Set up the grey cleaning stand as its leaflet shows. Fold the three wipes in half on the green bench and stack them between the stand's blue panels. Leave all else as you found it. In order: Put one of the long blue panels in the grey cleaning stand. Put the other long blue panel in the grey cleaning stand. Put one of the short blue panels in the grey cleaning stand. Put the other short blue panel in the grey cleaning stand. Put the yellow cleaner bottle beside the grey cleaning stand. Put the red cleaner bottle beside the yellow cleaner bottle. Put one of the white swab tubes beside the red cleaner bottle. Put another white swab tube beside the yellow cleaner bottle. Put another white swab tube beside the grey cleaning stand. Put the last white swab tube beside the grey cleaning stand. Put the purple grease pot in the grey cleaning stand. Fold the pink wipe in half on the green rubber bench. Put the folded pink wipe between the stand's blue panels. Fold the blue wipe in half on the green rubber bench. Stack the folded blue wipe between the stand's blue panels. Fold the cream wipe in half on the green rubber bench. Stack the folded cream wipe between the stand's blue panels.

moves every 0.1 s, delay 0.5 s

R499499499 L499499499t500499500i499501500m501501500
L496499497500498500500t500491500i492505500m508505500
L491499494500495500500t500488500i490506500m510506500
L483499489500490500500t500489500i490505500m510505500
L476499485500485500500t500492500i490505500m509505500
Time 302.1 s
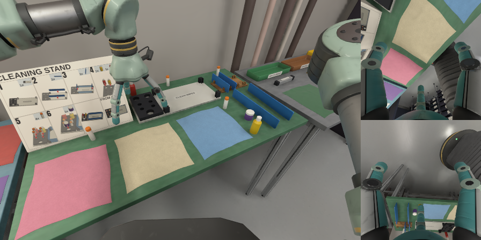C542 R634572291500600500400500498142t500418647i571541647m429541647e572527319 L469573349500600500600500502142t500582647i571459647m429459647e411522309 E499541

L471499483500482500500t500494500i490505500m510505500
L469499482500481500500t500495500i491506500m510506500
L469499482500480500500t500495500i491506500m509506500
L469499482500480500500t500493500i490506500m510506500
L470499482500481500500t500492500i490506500m510506500
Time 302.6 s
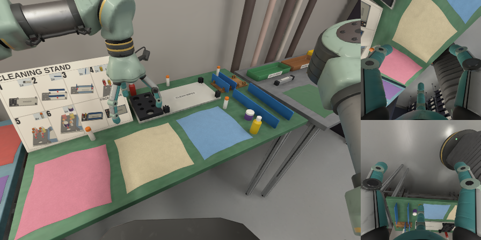C542 R634572291500600500400500498142t500418647i571541647m429541647e572527319 L465573347500600500600500510122t500569647i560465647m440465647e406522306 E499541

L470499482500481500500t500491500i490506500m510506500
L470499481500481500500t500492500i490506500m510506500
L470500481500480500500t500492500i490506500m510506500
L470500482500481500500t500492500i495503500m505503500
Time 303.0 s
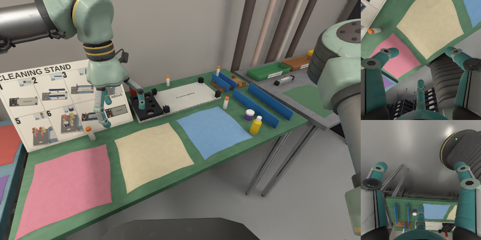C542 R634572291500600500400500498142t500418647i571541647m429541647e572527319 L455573341500600500594500533100t500562647i548472647m452472647e396524300 E499541

L470499482500481500500t500489500i496502500m504502500
L470499482500481500500t500488500
L470499482500481500500t500496499i492504498m508504498
L470499482499481500500t500488496i482510493m518510493
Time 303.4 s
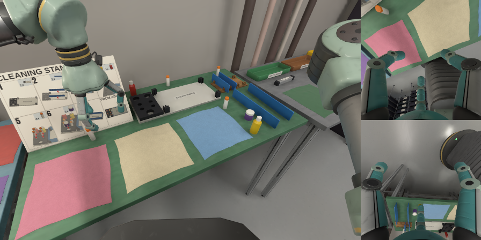C542 R634572292500600500400500498142t500418647i571541647m429541647e572527319 L443573334500600500582500557071t500550647i535480647m465480647e386526293 E499541

L470499482499481500500t500497500i501500500m499500500
L470499482499480500500i506497502m494497502
L470500482500480501500
L470499482500481501500
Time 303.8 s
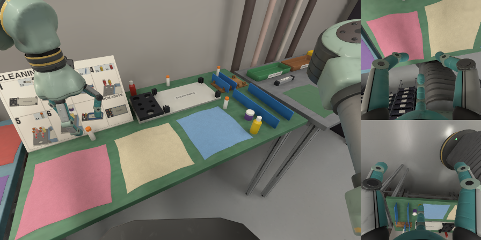C542 R634572292500600500400500498142t500418647i571541647m429541647e572527319 L433574329500600501568499573058t500539647i532482647m468482647e378528285 E499541

L471499482500481500500
L471499482500481500500
L471499482500481500500
L470499482500481501500
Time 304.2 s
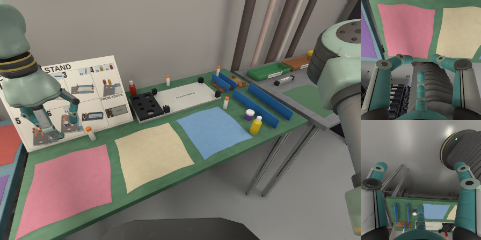C542 R634571292500600500400500498142t500418647i571541647m429541647e572527319 L422574323501600500548500587051t500535647i528484646m472484646e371531276 E499541

L471499482500481500500
L474499484500483500500
L479499487500486500500
L487499492500491501500
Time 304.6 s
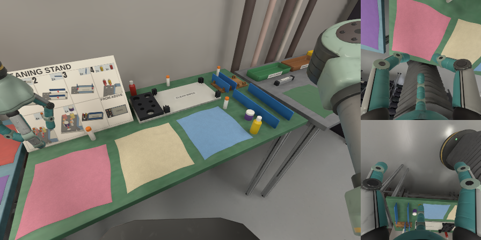C542 R634571292500600500400500498142t500418647i571541647m429541647e572527319 L412574317501600500526500596054t500535647i530483647m470483647e365534266 E499541

R501499499 L494499496
hold
L501499499500500500500
hold
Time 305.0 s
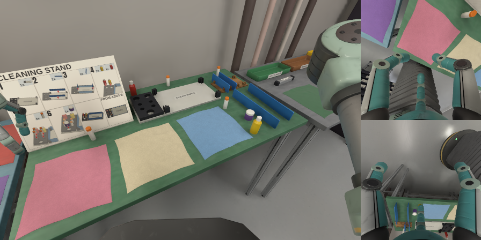C542 R634571292500600500400500498142t500418647i571541647m429541647e572527319 L402574312501600500504500600054t500535647i531483647m469483647e361538257 E499541

hold
B501499498
B504498491
L501498499 B508496482
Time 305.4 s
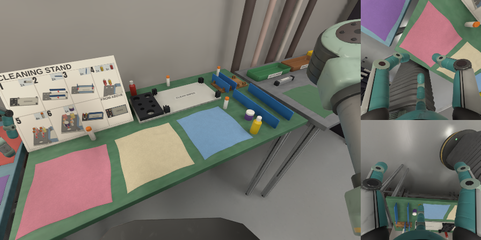C542 R634571292500600500400500498142t500418647i571541647m429541647e572527319 L399574310500600500498500600054t500535647i531483647m469483647e360538256 E499541

B512494472
B515491463
B519489454
B523486446
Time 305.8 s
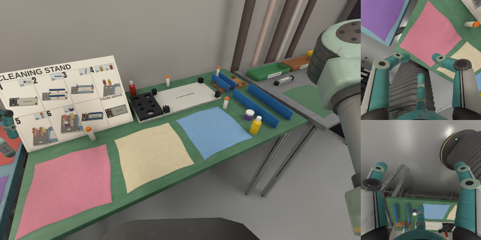C542 R634571292500600500400500498142t500418647i571541647m429541647e573527320 L399574311500600501498499600054t500535647i531483647m469483647e361539256 E499541

B526485439
B528483433
B530482427
B532480422
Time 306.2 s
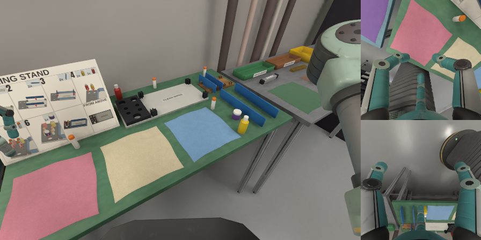C542 R634571292500600500400500498142t500418647i571541647m429541647e573528320 L399574311500600500498500600054t500535647i531483647m469483647e361538257 E499541

B534479418
B535477415
B535477413
B535477412
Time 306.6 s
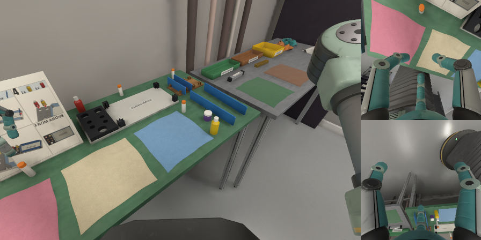C542 R634571292500600500400500498142t500418647i571541647m429541647e569527320 L399574311500600500498500600054t500535647i531483647m469483647e359538250 E499541

B536477412
L501498497500500500500 B536478414
B534479417
B532480420
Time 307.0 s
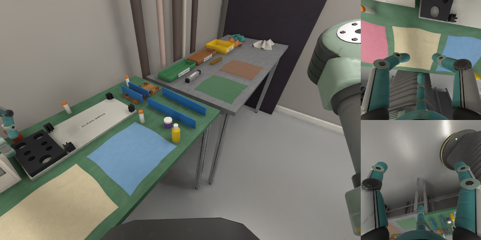C542 R634571292500600500400500498142t500418647i571541647m429541647e573527319 L399574310500600500498500600054t500535647i531483647m469483647e361538256 E499541

B531480424
B529482429
B527484436
B524486443
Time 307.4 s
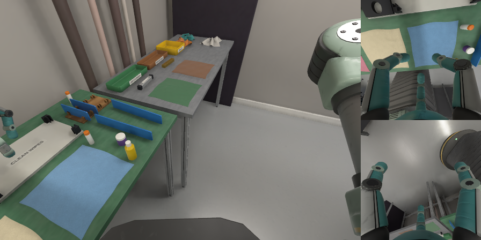C542 R634571291500600500400500498142t500418647i571541647m429541647e572527319 L399574310500600500498500600054t500535647i531483647m469483647e360538255 E499541

B521488451
B517490459
L499499498 B513492468
B510494477
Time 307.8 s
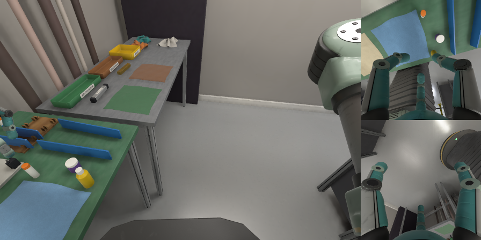C542 R634571291500600500400500498142t500418647i571541647m429541647e572527319 L399574310500600500498500600054t500535647i531483647m469483647e360538255 E499541

B506497486
hold
hold
hold
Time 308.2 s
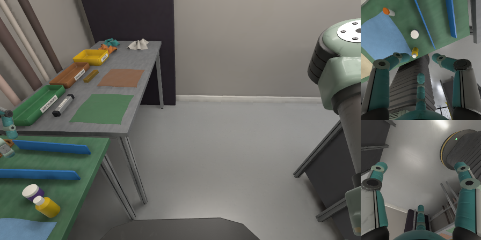C542 R634571291500600500400500498142t500418647i571541647m429541647e572527318 L399574310500600500498500600054t500535647i531483647m469483647e360538255 E499541

hold
hold
hold
hold
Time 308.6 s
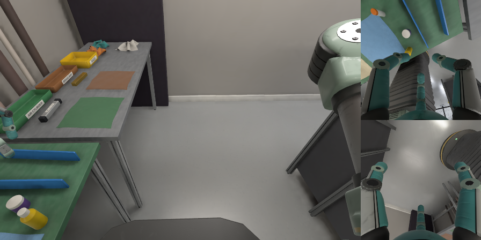C542 R634571291500600500400500498142t500418647i571541647m429541647e572527319 L399574310500600500498500600054t500535647i531483647m469483647e360538255 E499541

hold
hold
B500502500
B500512500
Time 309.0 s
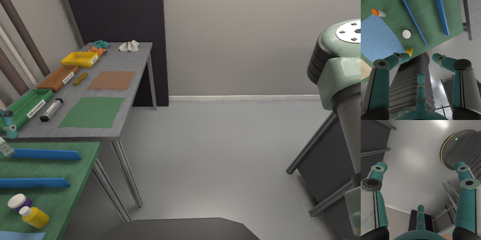C542 R634571292500600500400500498142t500418647i571541647m429541647e572527319 L399574310500600500498500600054t500535647i531483647m469483647e360538256 E499541

B500527500
B500542500
B500551501
B500554501
B500550501
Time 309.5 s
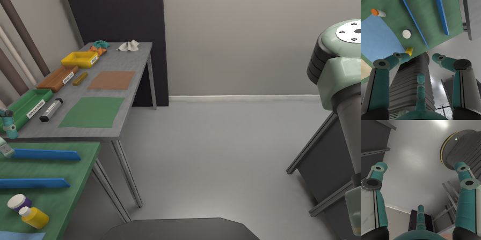C542 R634572292500600500400500498142t500418647i571541647m429541647e571527319 L399574310500600500498500600054t500535647i531483647m469483647e359538256 E499541

B500539500
B500523500
hold
hold
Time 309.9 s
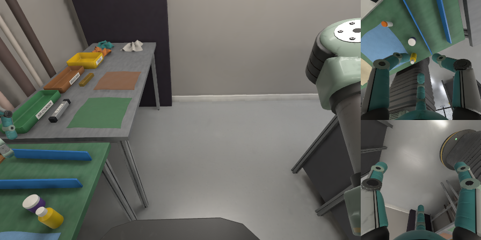C542 R633571292500600500400500498142t500418647i571541647m429541647e568527319 L398574310500600500498500600054t500535647i531483647m469483647e357539255 E498541

hold
hold
hold
hold
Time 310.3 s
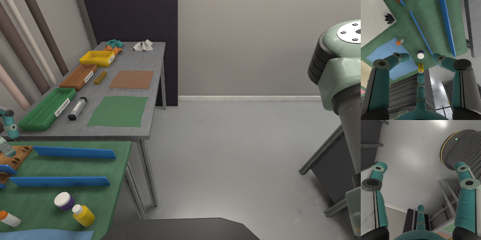C542 R636571292501600500400501498142t500418647i571541647m429541647e577528319 L401575310501600500498500600054t500535647i531483647m469483647e364538257 E499541

hold
hold
hold
hold
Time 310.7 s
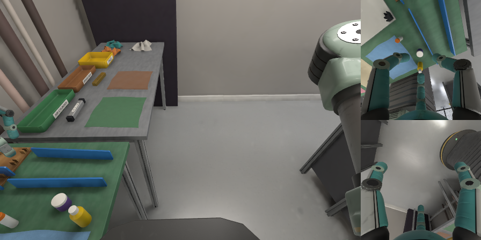C542 R634572292500600500400500498142t500418647i571541647m429541647e571527319 L399574310500600500498500600054t500535647i531483647m469483647e359538256 E498541

hold
hold
E506500
E525501
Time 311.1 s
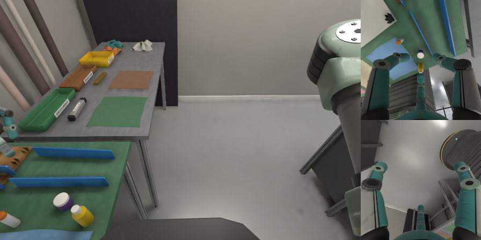C542 R634571292500600500400500498142t500418647i571541647m429541647e573527319 L399574310500600500498500600054t500535647i531483647m469483647e361538256 E499541

E556503
E591505
E622507
E643508
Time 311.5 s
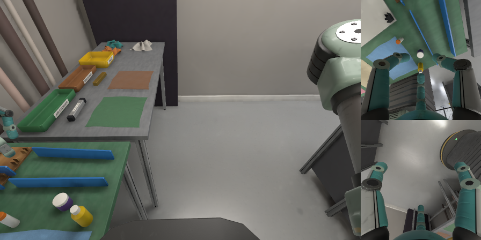C542 R634571291500600500400500498142t500418647i571541647m429541647e573527319 L399574311500600500498500600054t500535647i531483647m469483647e361538256 E499541

E651509
E645508
E626507
E596505
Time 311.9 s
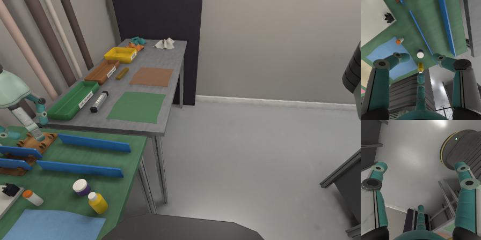C543 R645571259500600500402500521142t500418647i571541647m429541647e591527300 L420574332500600500521500598054t500535647i531483647m469483647e370538288 E512542

E559503
hold
hold
hold
